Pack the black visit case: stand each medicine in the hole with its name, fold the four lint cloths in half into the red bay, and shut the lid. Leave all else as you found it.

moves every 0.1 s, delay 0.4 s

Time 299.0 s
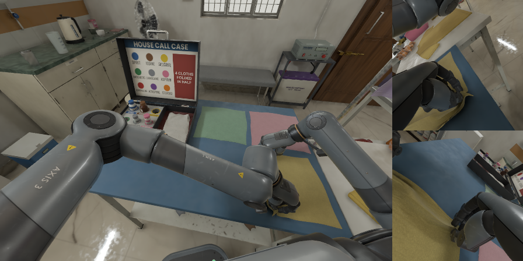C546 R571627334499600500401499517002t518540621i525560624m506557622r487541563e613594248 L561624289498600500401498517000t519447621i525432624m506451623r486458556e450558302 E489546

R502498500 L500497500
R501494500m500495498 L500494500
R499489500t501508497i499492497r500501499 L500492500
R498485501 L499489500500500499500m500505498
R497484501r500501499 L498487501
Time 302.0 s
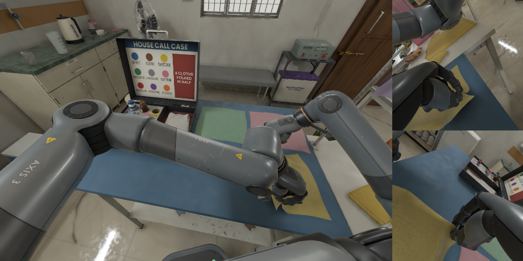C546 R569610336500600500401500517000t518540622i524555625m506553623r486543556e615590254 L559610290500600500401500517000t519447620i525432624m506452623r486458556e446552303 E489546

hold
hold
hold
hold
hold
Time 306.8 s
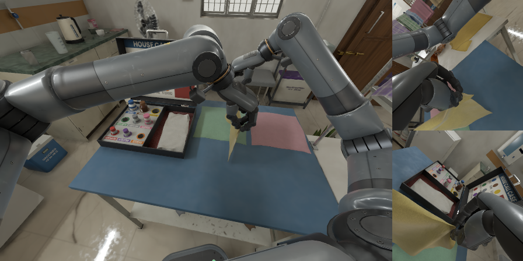C546 R536571376497599512403494525000t518540622i524555625m506553623r486543556e601569299 L526571328502599514401500514000t519446620i525433623m506452623r486458556e420540298 E489546

R472503518503503501500 L473503518502500500500
R473504516504503500500 L474504517502500500500
R479503512 L480503512502500500500
R487502508502501500500 L487502508
R494501503502501501500 L494500503
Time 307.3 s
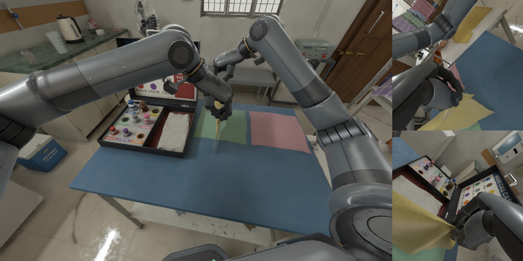C546 R523572388496598518404491528000t518540622i524555625m506553623r486543556e590568308 L513572340503598518401500514000t519446620i525433623m506452623r486458556e412543296 E489546

hold
R501500500
L500500500
hold
hold
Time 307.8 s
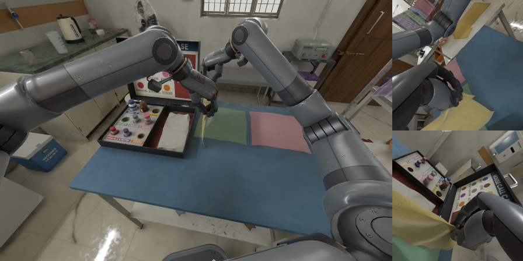C546 R515573393497598521405490531000t518540622i524555625m506553623r486543556e584569312 L505573345503598520401500514000t519446620i525433623m506452623r486458556e408545293 E489546

hold
hold
hold
hold
Lm500504498
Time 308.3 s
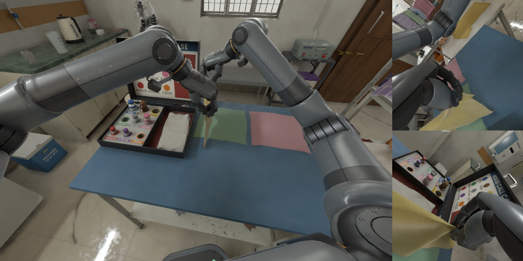C546 R515573394497598522405490531000t518540622i524555625m506553623r486543556e584569312 L505573345503598520401500514000t519446620i525433623m506452623r486458556e408545293 E489546

hold
hold
Lt499497498i500502500
hold
hold
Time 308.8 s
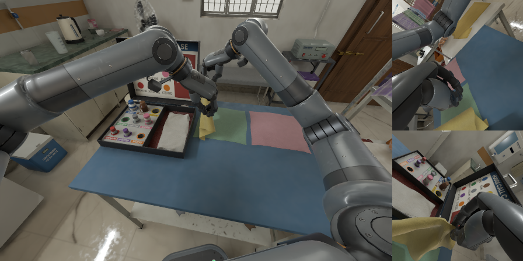C546 R515573394497598522405490531000t518540622i524555625m506553623r486543556e584569312 L505573345503598520401500514000t519445620i525433623m506453623r486458556e408545293 E489546

Lt499503501i500498500m500499500r500499498
Lt498508503i500496501m500497501r500499500
Lr500500502
Lr500501504
Lr500502504
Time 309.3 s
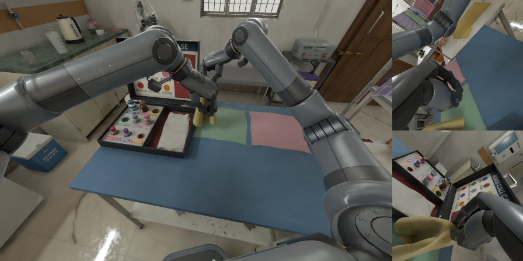C546 R515573394497598522405490531000t518540622i524555625m506553623r486543556e584569312 L505573345503598520401500514000t519446620i525434624m506453622r486458556e408545293 E489546

hold
Lr500501502
hold
hold
hold
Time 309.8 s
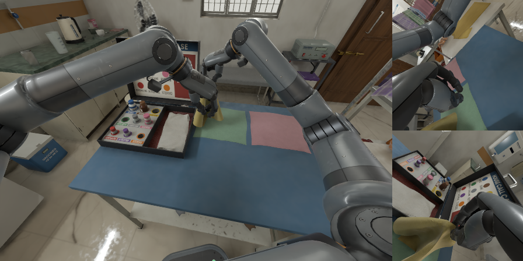C546 R515573394497598522405490531000t518540622i524555625m506553623r486543556e584569312 L505573345503598520401500514000t519449621i526430625m506453622r487458559e408545293 E489546

hold
hold
hold
hold
hold
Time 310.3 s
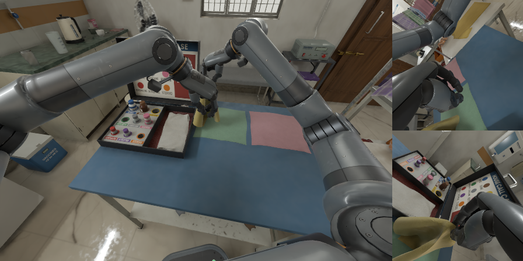C546 R515573394497598522405490531000t518540622i524555625m506553623r486543556e584569312 L505573345503598520401500514000t519449621i526430625m506453622r487459561e408545293 E489546

hold
hold
hold
hold
hold
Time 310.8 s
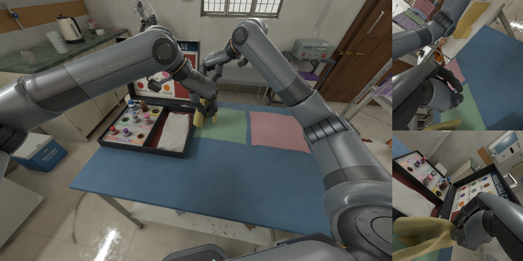C546 R515573394497598522405490531000t518540622i524555625m506553623r486543556e584569312 L505573345503598520401500514000t519449621i526430625m506453622r487459561e408545293 E489546

hold
hold
Lt499505501
hold
Lm500498502
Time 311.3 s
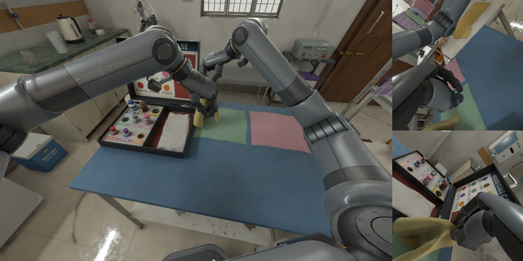C546 R515573394497598522405490531000t518540622i524555625m506553623r486543556e584569312 L505573345503598520401500514000t519449621i526430625m506453622r487459561e408545293 E489546

hold
Lt498508503i500505500m500496502r500501506
hold
Li500505500
Li500505500
